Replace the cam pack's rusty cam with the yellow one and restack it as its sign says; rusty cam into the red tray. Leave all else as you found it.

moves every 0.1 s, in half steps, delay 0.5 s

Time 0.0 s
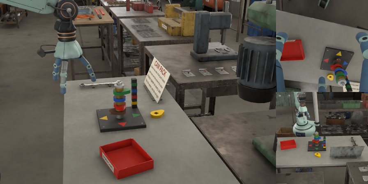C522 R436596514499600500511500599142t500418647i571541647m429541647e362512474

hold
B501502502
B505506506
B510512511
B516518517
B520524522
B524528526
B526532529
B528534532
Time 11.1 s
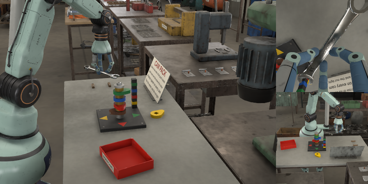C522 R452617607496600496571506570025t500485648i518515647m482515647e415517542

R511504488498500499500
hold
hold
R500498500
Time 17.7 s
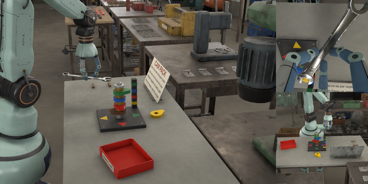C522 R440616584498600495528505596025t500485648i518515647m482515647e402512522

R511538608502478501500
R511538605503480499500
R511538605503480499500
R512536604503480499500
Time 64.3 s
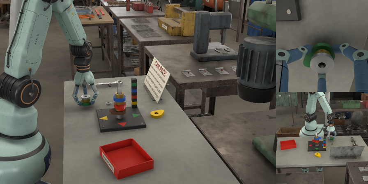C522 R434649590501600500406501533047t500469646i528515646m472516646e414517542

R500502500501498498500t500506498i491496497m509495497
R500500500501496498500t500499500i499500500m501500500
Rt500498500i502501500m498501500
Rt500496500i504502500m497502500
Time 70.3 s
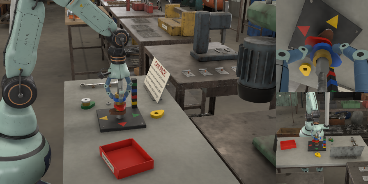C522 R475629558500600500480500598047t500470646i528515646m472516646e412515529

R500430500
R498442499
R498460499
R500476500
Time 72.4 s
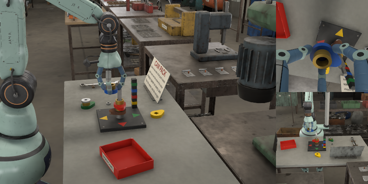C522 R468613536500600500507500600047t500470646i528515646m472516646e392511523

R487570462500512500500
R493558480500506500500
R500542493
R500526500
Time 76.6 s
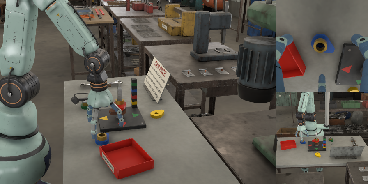C522 R461638515501600502526498597126t500429648i561536647m439535647e403512525

R528418560518436508500t500508500i490494500m510494500
R530430564517432510500t500508500i490494497m510494497
R537456572520426514500t500509499i490494493m510494493
R540484579520420518500t500509500i490494490m510494490
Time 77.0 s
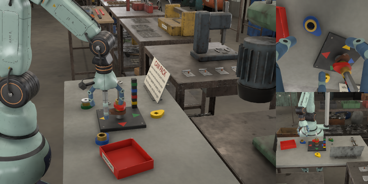C522 R466622526499599513488487598106t500436647i551529647m449530647e396511526

R537504577515422518500t500509500i489494489m511494489
R531514566512432516500t500512494i490494492m510494492
R520514549509452512500t500512491i490495496m509495496
R514510529505472507500t500512488i491495498m508495498
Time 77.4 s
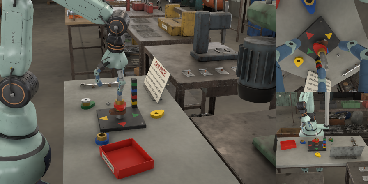C522 R472606539485597521444474578080t500445647i539522645m462522645e399512525

R506504513502488504500t500512491i491495500m509495500
Rt500509495i495497500m505497500
Rt500507498i496497500m504497500
Rt500505499m503499500
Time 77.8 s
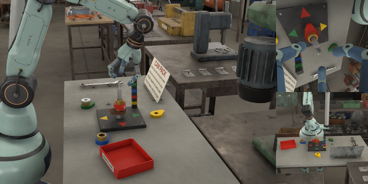C522 R478606554462591516416459536051t500458644i526515633m474515633e420517528

Rt500505500m502499500
Rt500508500i499500500
Rt500504499i497499498m503498498
Rt500502500i499500500m500500499
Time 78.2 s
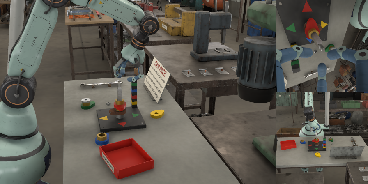C522 R479607557458590514415456528029t500472633i517510633m483510633e426520530

Rt500502498i497498498m503498498
Rt500501500i501501501m499501501
Rt500502499i498499499m502499499
Rt500501501i502501501m498501501
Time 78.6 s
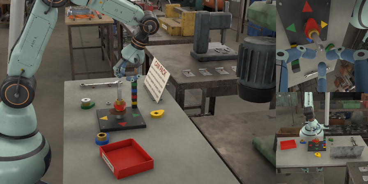C522 R479607557458590514415456528021t500479633i515509633m485509633e426520530

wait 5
Ri495497503m505497503
Ri514508507m486508507
Ri518510507m483510507
Ri519511507m481511507
Ri513508505m487508505
Ri509505504m491505504
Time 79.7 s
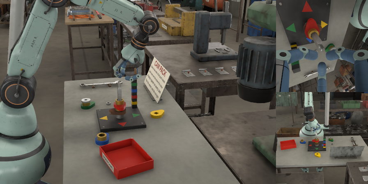C522 R479607557459590514415456528019t500482633i515509632m485509632e426520530

Ri508504504m492504504
Ri507504503m493504503
hold
hold
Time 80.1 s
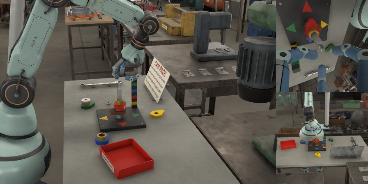C522 R479607557459590514415456528041t500482633i529517640m471517640e426520530

hold
hold
R500512500
R499526502
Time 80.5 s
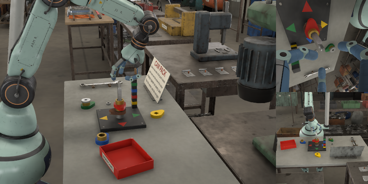C522 R479607557459590514415456528057t500483633i540523646m460523645e426520530

R501544503
R502558501
R501568498
R500570500
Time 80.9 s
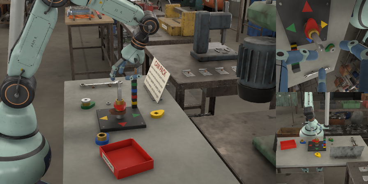C522 R479607557459590514415456528060t500482633i542524646m458524646e426520530

R500568500
R500564500
R500548500
R500536500
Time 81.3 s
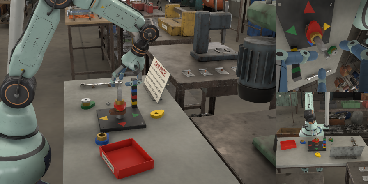C522 R479615557458590514415456528060t500482633i542524646m458524646e429522531

R498530499
R498526499
R495516501
R491508504
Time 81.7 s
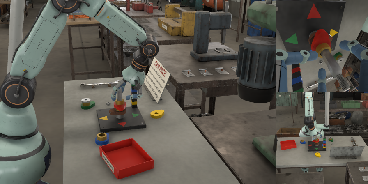C522 R479630557458590514415456528060t500482633i542524646m458524646e436525532

hold
hold
R497500501
hold
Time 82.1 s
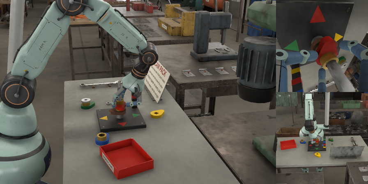C522 R479637557458590514415456528060t500482633i542524646m458524646e439527533

Ri491495501m509495501
Ri488493502m512493502
Ri488493502m512493502
Ri487493501m512493501
Ri486492500m514492500
Ri485491498m515492498
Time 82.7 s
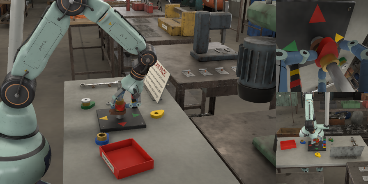C522 R478638557459590514415456529061t500481633i542524646m458524646e438527533

Rm516492497
Rt500502499i485493497
hold
hold
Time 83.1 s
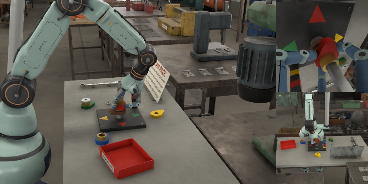C522 R478638557459590514415456529047t500481633i533519649m468518649e438527533

R498498499
R498488499
R500470500
R500452500
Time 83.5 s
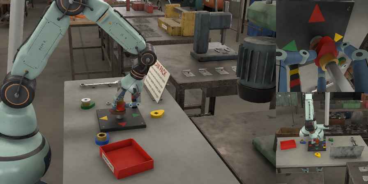C522 R478638557459590514415456528045t500480633i533518650m470516650e438527533

R500438500
R500430500
R500428500
R500428500
R500430500
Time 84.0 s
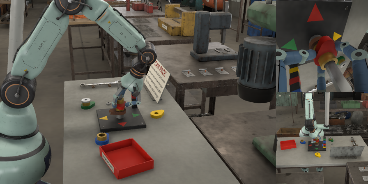C522 R478635557458590514415456529045t500479634i533517651m470515650e437526533

R500436500
R500450500
R500468500
R500484500
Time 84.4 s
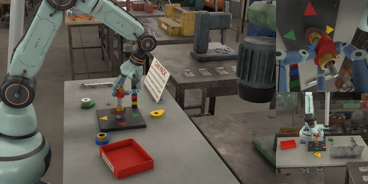C522 R478621557459590514415457528045t500479634i533516651m470515650e430522531

hold
hold
hold
R493494508
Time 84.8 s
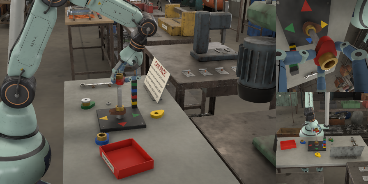C522 R478608557459590514415457528045t500479634i533516651m470515650e425520530

R485488519
R467486537
R453492554
R442512564
R439530569
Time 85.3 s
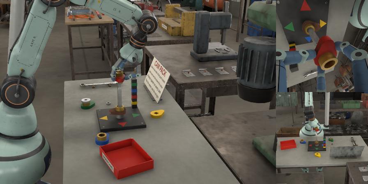C522 R478606558459590514415456528045t500479634i533516651m470515650e425519530

R439544569
R439550569
R438552568
R439552566501502498500
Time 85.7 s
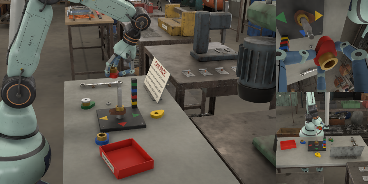C522 R470605567459590514415457528045t500479634i533516651m470515650e420517530

R441552565
R440552567
R440552567
R440552567
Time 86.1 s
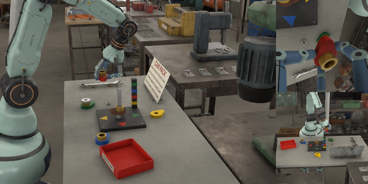C522 R456615581459590513415456528045t500479634i533516651m470515650e418517533

R440552567
R440554567
R443552566
R449548561
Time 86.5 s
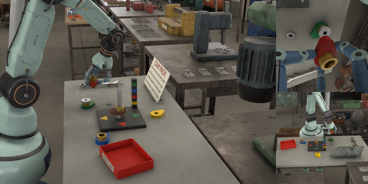C522 R443626596460590513414457529045t500479634i533516651m470515650e419518537

R461548544
R475548527
R490540513
R498532503
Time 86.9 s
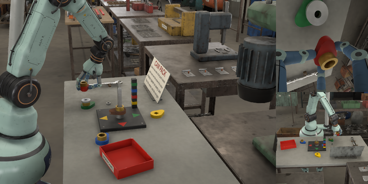C522 R430638610460590513414457529045t500479634i533516651m470515650e422521547

R502524501
R503516499
R501506498
hold
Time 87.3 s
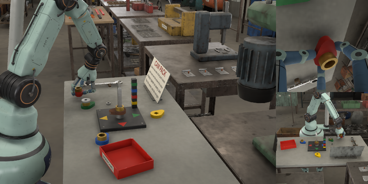C522 R423649618460590513414457529045t500479634i533516651m470515650e424526557

R500502500
hold
Rt500499500i509505500m492505500
Rt500499500i516509499m483510500
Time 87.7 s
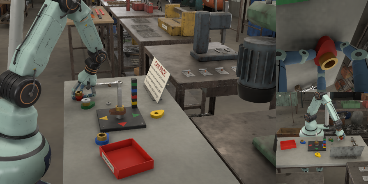C522 R423654619459590514415457529045t500479634i533517651m470515650e426529561

Rt500501500i518511499m481510500
R498502499t500501500i512507499m484508499
Ri499500500m498501499
Ri493496501m504498500
Rm506497501
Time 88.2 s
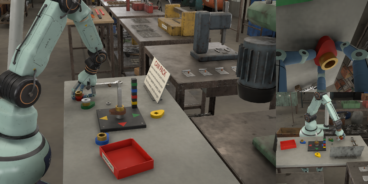C522 R423654619459590514415457529049t500478634i535518651m468517650e426529561

Rm504498501
Rt500499500i498498500
hold
hold
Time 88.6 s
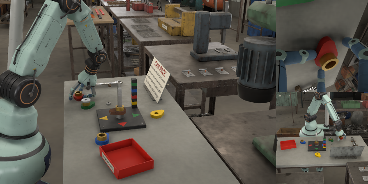C522 R423654619460590514415457529070t500479634i548526650m453525650e426529561

R504498500t500481508i505506496m496504496
R508492498i504505496
R508478498i499502496m500502496
R505464499i491496495m509496495
R505452496500504500500i490494494m510495495
R509446489500508500500i490494491m511494491
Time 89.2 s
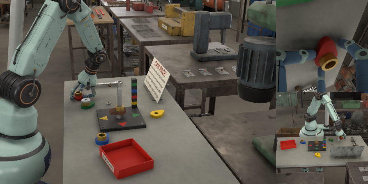C522 R423654619460590514414457529061t500479633i542522651m458522651e426529561

R521452471500520500500i489493489m512493489
R537458452502532501500i490494491m510494490
R547458435501542503500i490494495m509495495
R554454427499548502500i492495498m508495498
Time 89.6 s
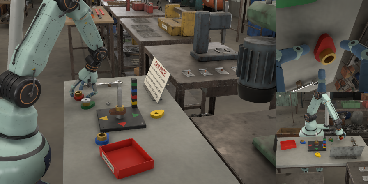C522 R424649618460590514414457529074t500462641i541524646m458524646e425527558

R557452422500552500500t500501499i495497499m506497499
R556452424500552500500t500511495i493496496m508496496
R558452423499552502500t500506494i496498500m504498500
R558452423501552503500t500514493i496498501m503498501
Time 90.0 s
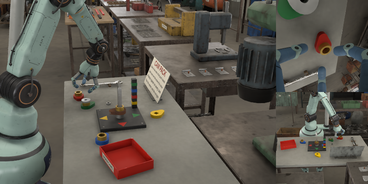C522 R429639612462590520420457541053t500460642i527516634m473516635e421521547

R556454424500552500500t500511495m502499502
R556452424500552500500t500510497
R555452425500552500500t500506499
R557452425500552500500t500504500
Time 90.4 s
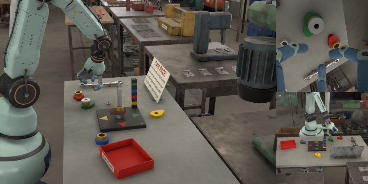C522 R441629597472590534441456568039t500463640i519511632m481511632e412515531

R557452425500552500500t500502499i496498498m504498498
R555456428500550500500t500508494i487492491m513492491
R553468432500548500500t500500499i499500500m500499500
R547484439500544500500t500500501i503502502m496502502
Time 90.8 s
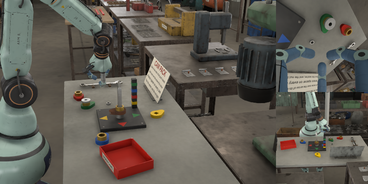C522 R453618580486589543472454584024t500477633i516509633m484509633e399512523

R535498456500532500500t500498503
R520504473500518500500i504502502
R509506489498508499500
hold
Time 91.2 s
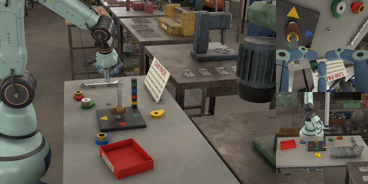C522 R466608565503588547506453588014t500482631i512507631m489507631e389511522

R500500500
hold
Ri492495502m509495502
Ri512507507m489506507
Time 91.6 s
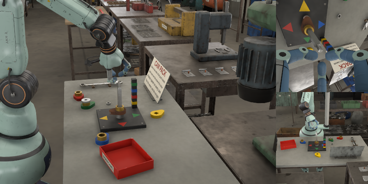C522 R474606555514588545527453584018t500482632i514508632m485508632e388511525

Ri518510507m482510507
Ri519511507m482511507
Ri516509505m484509505
Ri510506504m490506504
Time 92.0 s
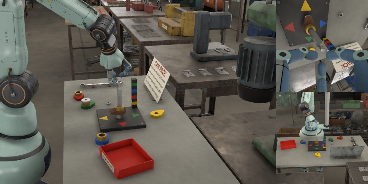C522 R474607554515588544528453584019t500482632i515509633m485509632e388511525

Ri509505504m491505504
Ri507504503m493504503
Rm495503502
Rm497502501
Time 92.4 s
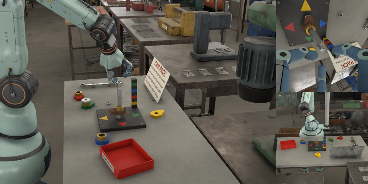C522 R474607554515588544528453584041t500482632i530517641m471517641e388511525

hold
hold
hold
R502514501
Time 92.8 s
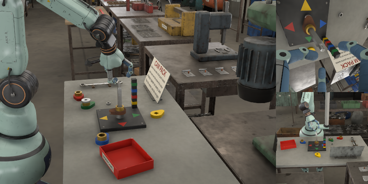C522 R474607554515588544528453584057t500483632i540523646m460523646e388511525

R502530501
R501550498
R501566498
R500576500
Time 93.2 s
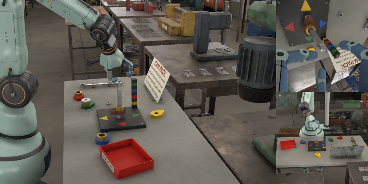C522 R474607554515588544528453584060t500483632i541524646m458524646e388511525

R500576500
R500576500
R500576500
R500570500
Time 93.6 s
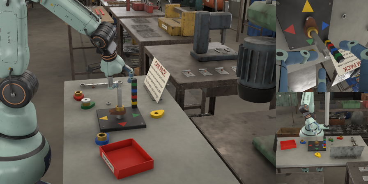C522 R474615554515588544527453584060t500483632i542524646m458524646e392511525

R498560499
R498548499
R500538500
R499532502
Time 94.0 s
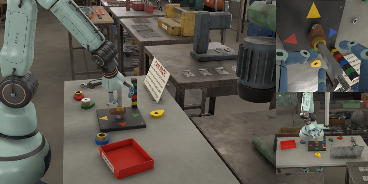C522 R474632554515588544528453584060t500483632i542524646m458524646e404512525

R499530502
R503520506
R505508512
R504502516
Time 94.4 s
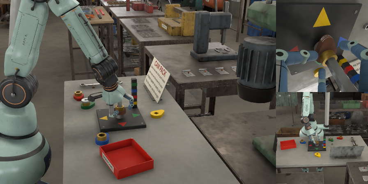C522 R474644554515588544528453584060t500483632i542524646m458524646e416516526

R504500514
R504500509
hold
hold
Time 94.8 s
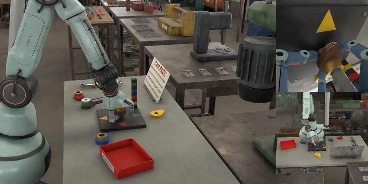C522 R475649555515588544528453584060t500483632i542524646m458524646e422518526

R501500505499500502500i491495500m509495500
Ri488493502m512493502
Rm512493502
Ri488493501m512493501
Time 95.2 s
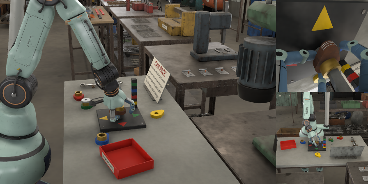C522 R475649557515588545527453584061t500481633i542524646m458524646e423518527

Ri487492499m514492499
Ri486492498m513492498
Ri485492498m515491497
Ri485492497
